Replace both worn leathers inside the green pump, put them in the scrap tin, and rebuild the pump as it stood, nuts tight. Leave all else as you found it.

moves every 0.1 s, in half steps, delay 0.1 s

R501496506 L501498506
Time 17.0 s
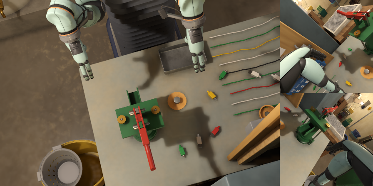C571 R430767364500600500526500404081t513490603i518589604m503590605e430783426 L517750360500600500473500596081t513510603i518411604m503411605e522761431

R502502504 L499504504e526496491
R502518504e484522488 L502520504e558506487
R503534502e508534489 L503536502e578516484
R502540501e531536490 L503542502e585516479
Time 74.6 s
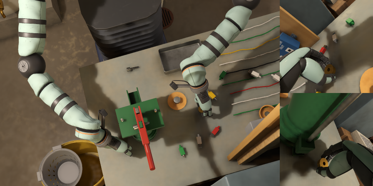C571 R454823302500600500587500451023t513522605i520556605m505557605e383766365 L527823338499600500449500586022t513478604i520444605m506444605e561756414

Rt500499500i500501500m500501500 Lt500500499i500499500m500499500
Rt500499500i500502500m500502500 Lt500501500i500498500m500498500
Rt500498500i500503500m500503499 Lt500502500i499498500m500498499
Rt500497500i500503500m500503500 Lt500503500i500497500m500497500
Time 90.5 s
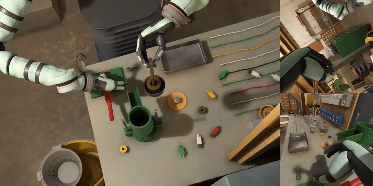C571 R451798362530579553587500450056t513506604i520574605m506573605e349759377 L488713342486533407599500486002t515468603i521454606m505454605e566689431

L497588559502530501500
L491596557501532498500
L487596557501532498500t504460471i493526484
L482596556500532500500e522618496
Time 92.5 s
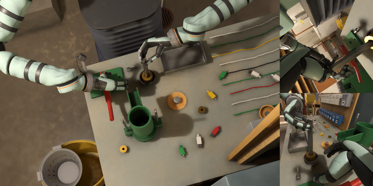C571 R451798362530579553587500450056t513506604i520574605m506573605e349759377 L477785372448533421583500445004t514470604i521453606m507454605e575756437

Lt500501500i499498500m499498500
Lt500501499i499498499m499498499
Lt500502499i499498499m499498499
Lt500508500i500491499m499492499
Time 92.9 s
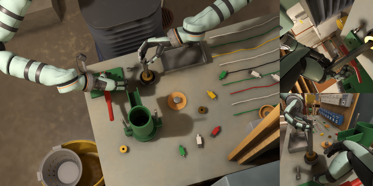C571 R451798362530579553587500450056t513506604i520574605m506573605e349759377 L477785372448534421584500445009t514472603i520450605m505450605e575756437

Lt499506501i500491500m500491500
Li500493500
L498496503i500499500m500498501
hold
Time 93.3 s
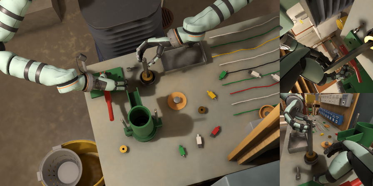C571 R451798362530579553587500450056t513506604i520574605m506573605e349759377 L477785372448534421584500445023t513478604i520442605m505442605e575756437

hold
hold
R482500497 L507484517
R461502492 L517472532502500501500
R445502491 L520470534509498501500
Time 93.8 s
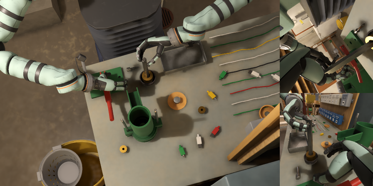C571 R447798361530579553587500450056t513506604i520574605m506573605e346758379 L479782375448534421584500445022t513478604i520444605m505444606e577754440

R442504489 L518476530520494499500
R465504495 L514486522533490499500
R497506500 L514496515547486499500e508428481
R535506510 L512502511554482499500
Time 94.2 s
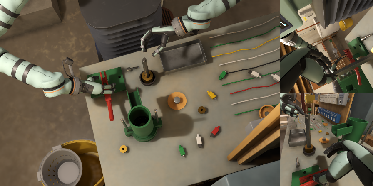C571 R439799359530579553587500450056t513506604i520574605m506573605e342757382 L482780380453549426587510451022t513478604i520444605m505444606e580741440

R566506517 L511506508554482499500
R592510526 L511510508553482498500
R607512532 L510512507556482498500
R606514533 L509512504556482498500
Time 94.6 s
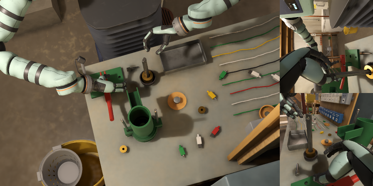C571 R458803364530579553587501451056t513506604i520574605m506573605e355764375 L486784382464579450593527475022t513478604i520444605m505444606e579729435

R596518531 L509514504554484499500e488474472
R570520525 L508514503554484499500e488480472
R543520518 L508516503556482498500
R520512509 L506516502554482496500
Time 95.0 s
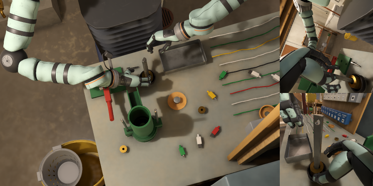C571 R474808369530579553587501451056t513506604i520574605m506573605e368770371 L488788384469593483595531500022t513478604i520444605m505444606e576725429

L506516502553482498500e491512479
L506518502553482498500e493528483
L509520501554482499500e493538485
L509520501554482499500e492544487
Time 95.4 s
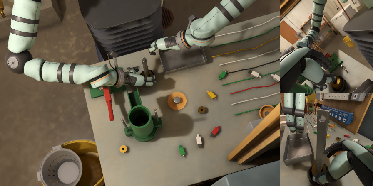C571 R475808369530579553587500450056t513506604i520574605m506573605e369771371 L490793385470594518594525525022t513478604i520444605m505444606e574729425

L509522501553482498500e491548489
L509522501554482496500e489550488
L508522503553482498500e490552493
L509528504546484498500e491552499
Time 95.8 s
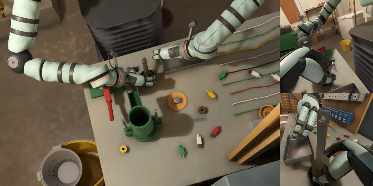C571 R475808369530579553587500450056t513506604i520574605m506573605e369771371 L492797386468582547590511542022t513478604i520444605m505444606e573740423

L513534506536488498500e492552504
L519544511520494499500e495552514
L523554516
L523552516
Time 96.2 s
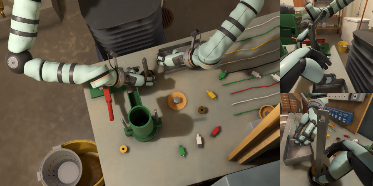C571 R475808369530579553587500450056t513506604i520574605m506573605e369771371 L496807388464570561587500550022t513478604i520444605m505444606e572750426

L517540514
L509520509
L502504504
hold
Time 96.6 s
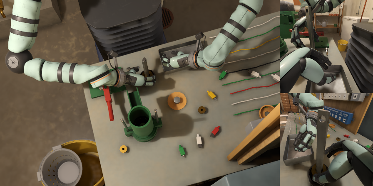C571 R475808369530579553587500450056t513506604i520574605m506573605e369771371 L499813390464570561587501550022t513478604i520444605m505444606e572753428

hold
R501518506501500498500
R504538508501498498500t500504500i500497500m500497500
R505542511t500506500i500495500m500495500
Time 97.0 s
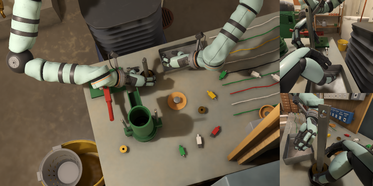C571 R475812370530579554587500451055t513506604i520573605m506573605e370773373 L498813390464571561587501550022t513478604i520444605m505444606e572753428

R503536510t500506500i500495500
R503522507t500506500i500495500m500495500
R500508503i500495500m500495500
R498500503t500504500i500495500
